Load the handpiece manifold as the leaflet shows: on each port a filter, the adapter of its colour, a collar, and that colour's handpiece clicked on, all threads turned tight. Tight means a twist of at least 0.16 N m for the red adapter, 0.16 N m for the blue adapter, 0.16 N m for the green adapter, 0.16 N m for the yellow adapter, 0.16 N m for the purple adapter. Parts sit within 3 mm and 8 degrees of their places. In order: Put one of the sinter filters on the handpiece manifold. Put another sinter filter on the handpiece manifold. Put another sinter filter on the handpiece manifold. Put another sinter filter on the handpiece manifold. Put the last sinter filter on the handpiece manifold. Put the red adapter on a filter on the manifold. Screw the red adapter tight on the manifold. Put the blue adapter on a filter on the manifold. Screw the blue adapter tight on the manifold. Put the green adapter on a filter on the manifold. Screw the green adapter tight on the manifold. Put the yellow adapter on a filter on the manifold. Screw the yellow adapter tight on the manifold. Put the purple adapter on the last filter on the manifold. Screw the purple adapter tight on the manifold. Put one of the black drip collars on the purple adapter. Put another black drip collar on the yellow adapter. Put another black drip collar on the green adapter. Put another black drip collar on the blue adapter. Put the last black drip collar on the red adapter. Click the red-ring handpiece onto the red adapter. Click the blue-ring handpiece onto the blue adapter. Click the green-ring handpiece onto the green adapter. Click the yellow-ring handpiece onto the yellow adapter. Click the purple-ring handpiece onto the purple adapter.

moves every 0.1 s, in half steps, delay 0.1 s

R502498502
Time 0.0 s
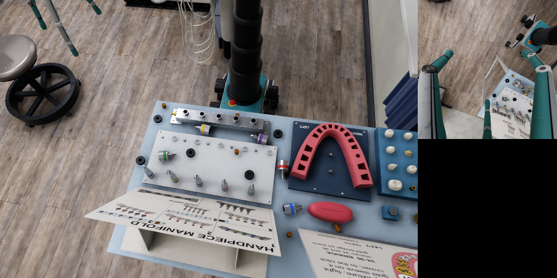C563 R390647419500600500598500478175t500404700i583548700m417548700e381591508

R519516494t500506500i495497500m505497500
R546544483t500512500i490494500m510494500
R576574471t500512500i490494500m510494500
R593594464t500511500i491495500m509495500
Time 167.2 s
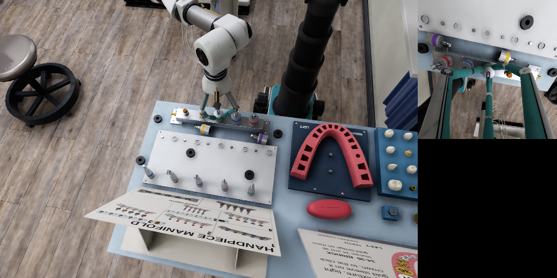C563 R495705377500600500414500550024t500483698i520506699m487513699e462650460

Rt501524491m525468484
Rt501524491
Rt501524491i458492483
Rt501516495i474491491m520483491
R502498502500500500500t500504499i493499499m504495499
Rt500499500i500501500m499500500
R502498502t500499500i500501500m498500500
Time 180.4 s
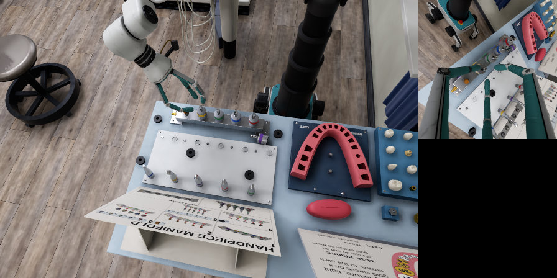C563 R478691380553583486523469408039t500474700i523513699m477513699e443608480

R512496498444388539500
R512496500448386539500
R514498499454384537500
R512500500458382537500
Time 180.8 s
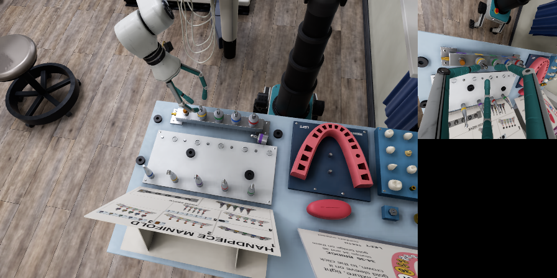C563 R478691379542590488576458450039t500474700i523513699m477513699e444611479

R512500498464380535500
R512502500468380535500
R512504500472378534500
R512506500476376531500
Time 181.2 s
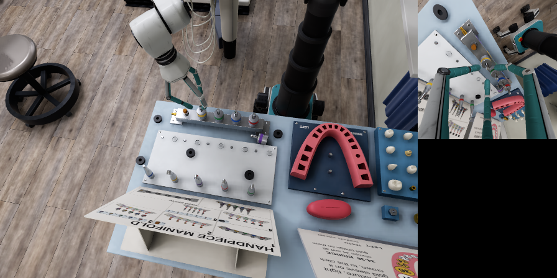C563 R479692379527596493591477534039t500474700i523513699m477513699e445617475

R514508499479374530500
R514510497483374530500
R514510497489372527500
R512512500493376526500
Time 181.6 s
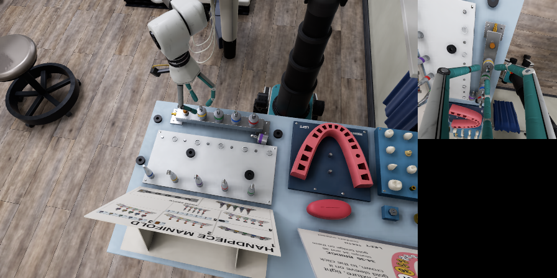C563 R480694379513599496543498590039t500474700i523513699m477513699e446622471

R510520500498388523500
R508528500500408518500
R506524501502442512500
R504512501501472506500
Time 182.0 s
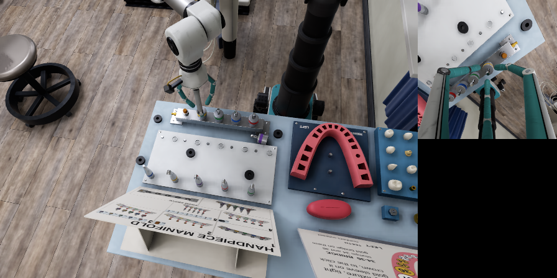C563 R480699379501600500479501598039t500474700i523513699m477513699e448626465

hold
hold
hold
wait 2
R502506502
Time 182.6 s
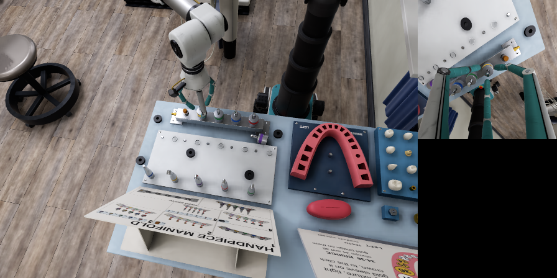C563 R481700379500600500472500596039t500474700i523513699m477513699e448627464

R502516502
R504524501500502500500
R504524501t500503500i498499500m502499500
R504516501t500505500i496498500m504498500
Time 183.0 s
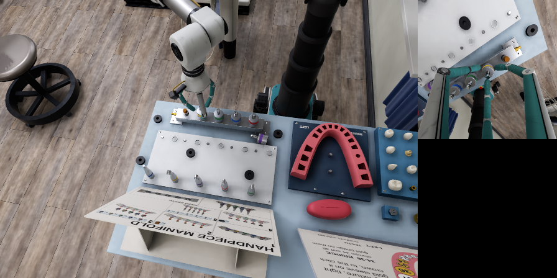C563 R481703379500600500473500596039t500474700i523513699m477513699e449628465

R502506502498502500500t500505500m504498500
Rt500505500i496498500m504498500
R502498502500502500500t500505500i496498500m504498500
R502498502t500505500i501500500m500501500
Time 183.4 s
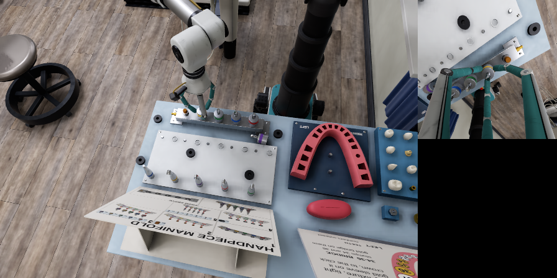C563 R481704379500600500474500597029t500480700i519511699m481511700e449629465

Rt500504499i495497499m505497499
Rt500509496i487492495m513492495
Rt500515494i479488492m521487492
Rt500516494i479488492m522488491
R502496502500508500500i479490493m521489492
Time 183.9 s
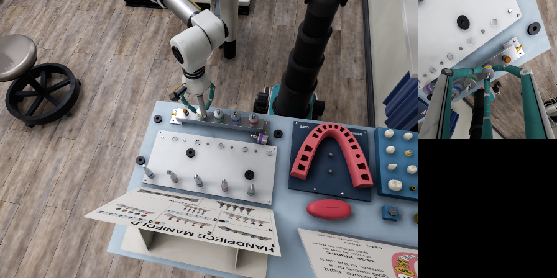C563 R481705379500600500474500597026t500482699i518510699m482510699e449629465

R502496502500548500500t500515495
R500496502500594500500
R500496502500628500500
R500496502500638500500
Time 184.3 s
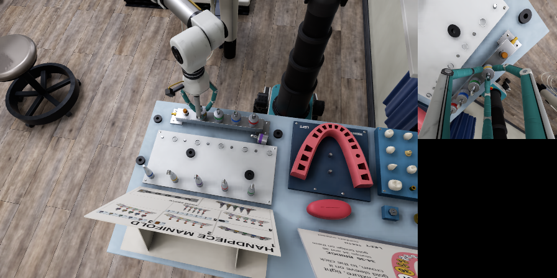C563 R481705379500600500509500600025t500483698i518509699m483510699e450630465

R503498504500640500500i478492492
R503496504500642500500e514530509
R503496504500642500500
R503498504500642500500
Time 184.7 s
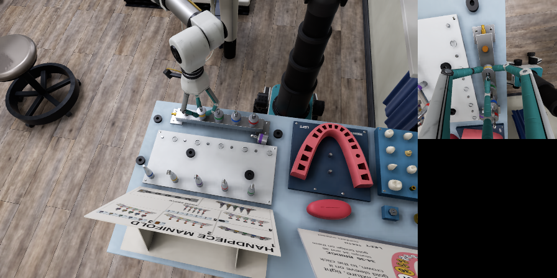C563 R480705379501600500581500558025t500483698i518509699m483510699e451634466

R505496503500642502500
R505496503500642502500e525542505
R504496501500642500500i477493492m520487492
R504496501500642500500e515524505
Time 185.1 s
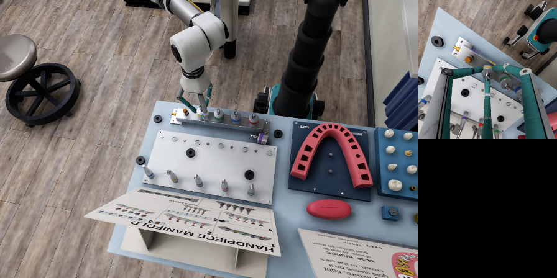C563 R480705379500600500599500486025t500483698i518509699m483510699e455641467

R504496501500642500500e505506503
R504496501500642500500e498498502
R504496499500642500500e496494503
R504496499500642500500e501502504
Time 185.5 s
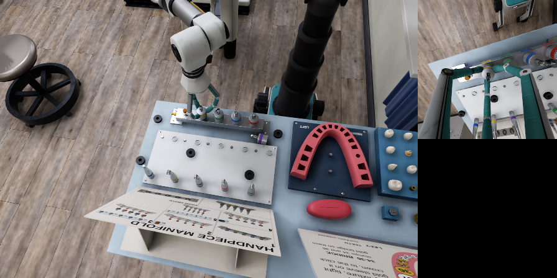C563 R480705380500600500544500410025t500483698i518510699m482510699e457644467

R504496499500642500500e496494503
R504496499498642500500e499498504
R504496499498642500500e496494503
R504496499500642500500e496494503
